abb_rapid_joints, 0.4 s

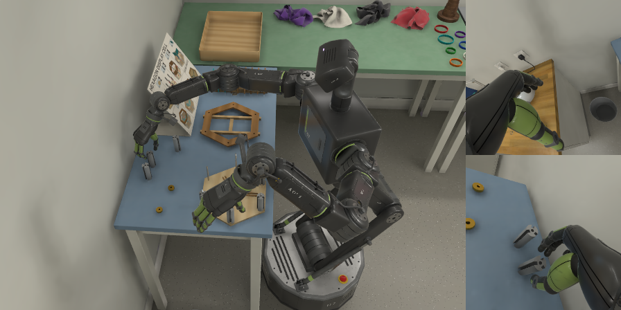R joints 86 35 -87 49 99 -53 -19, 686 -271 936, 0 0 -100, 88 48 0, 42, tips 15 18 125, 24 75 126, 6 74 126, -10 40 66, -22 39 60. L joints 125 50 -80 73 86 -98 23, 523 340 1286, -1 0 -100, -100 0 1, 96, tips 15 12 123, 21 -106 124, 4 -106 125, -13 -107 122, -28 -104 102. Torso joints 404. Base. Camera 628 951 2207, -15 -65 -75, -96 26 -3
T_ROB_R: MoveAbsJ [85.8,35.2,-87.0,49.0,98.6,-52.5,-19.2], vmax, fine, tool0;
T_ROB_R: g_MoveTo 41.9;
T_ROB_R: Set_thumb [14.7,17.9,124.7];
T_ROB_R: Set_index [23.5,75.2,125.5];
T_ROB_R: Set_middle [6.5,74.5,125.7];
T_ROB_R: Set_ring [-9.8,40.2,65.9];
T_ROB_R: Set_little [-21.7,38.9,59.5];
T_ROB_L: MoveAbsJ [124.6,49.8,-80.0,73.0,86.2,-97.9,22.7], vmax, fine, tool0;
T_ROB_L: g_MoveTo 96.0;
T_ROB_L: Set_thumb [15.1,12.0,123.1];
T_ROB_L: Set_index [21.1,-105.7,124.2];
T_ROB_L: Set_middle [4.0,-106.2,125.3];
T_ROB_L: Set_ring [-12.5,-106.9,121.5];
T_ROB_L: Set_little [-28.1,-104.4,102.2];
Set_torso [403.6];
Set_base [0.0,0.0,0.0];

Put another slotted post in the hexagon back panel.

T_ROB_R: MoveAbsJ [84.0,34.8,-86.3,48.0,98.8,-51.6,-20.9], vmax, fine, tool0;
T_ROB_R: g_MoveTo 26.1;
T_ROB_R: Set_thumb [14.8,25.9,124.7];
T_ROB_R: Set_index [23.5,66.9,125.5];
T_ROB_R: Set_middle [6.4,64.5,125.7];
T_ROB_R: Set_ring [-9.9,40.3,65.6];
T_ROB_R: Set_little [-21.2,39.0,59.0];
T_ROB_L: MoveAbsJ [124.7,49.7,-80.0,72.8,86.3,-98.0,22.6], vmax, fine, tool0;
